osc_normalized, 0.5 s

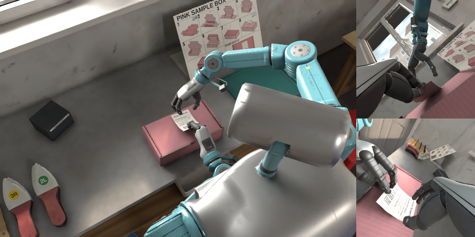R 526 -88 905, -8 5 -100, 22 98 3, 44, tips 15 17 124, 21 76 125, 4 76 125. L 449 -66 893, 87 -2 -50, -50 1 -87, 0, tips 15 -40 123, 21 -50 125, 4 -53 124. Base. Camera -98 326 1931, 49 -29 -82, -51 -86 0

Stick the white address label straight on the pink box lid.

[0.002, 0.083, -0.041, 0.000, 0.000, 0.000, 0.08, 0.000, 0.000, 0.000, 0.000, 0.000, 0.000, 0.000, 0.000, 0.000, 0.000, 0.000, 0.000, 0.000, 0.000, 0.000, 1.00, 0.000, 0.000, 0.000, 0.000, 0.000, 0.000, 0.000, 0.000, 0.000, 0.000, 0.000, 0.000]
